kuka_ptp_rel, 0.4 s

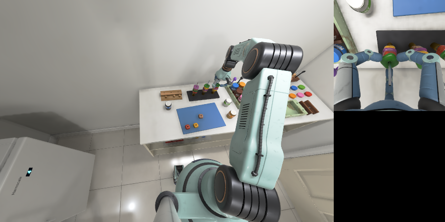R joints 14 53 67 1 56 -83, 612 -158 103, 0 0 -100, 38 93 0, 35, tips 0 -25 132, 23 13 132, -22 12 132. Torso joints 317. Base. Camera 35 211 731, 49 0 -87, 1 -100 0

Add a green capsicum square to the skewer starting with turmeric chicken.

GRIP(42.1)
SET_thumb({thumb_x 0.0, thumb_y -6.5, thumb_z 1.3})
SET_index({index_x 6.5, index_y 3.3, index_z 1.8})
SET_middle({middle_x -6.7, middle_y 3.2, middle_z 1.6})
